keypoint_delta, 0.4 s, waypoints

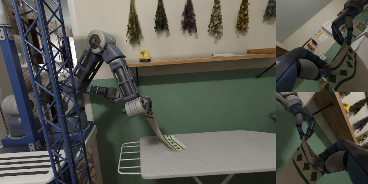R 27 290 793, 20 77 61, 24 -64 73, 0, tips 12 29 105, 16 41 105, 4 42 106, -10 38 103. L -6 291 899, 66 69 -31, -62 73 29, 0, tips 13 -32 105, 17 -44 106, 3 -40 105, -10 -38 102. Camera 1470, -2 24 97, 100 7 0

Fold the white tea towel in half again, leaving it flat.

R517420488487500504485500504t503519493i500490496m500494496r500500500 L498422489504496502504496502t501483493i499512496m500504498r500500500
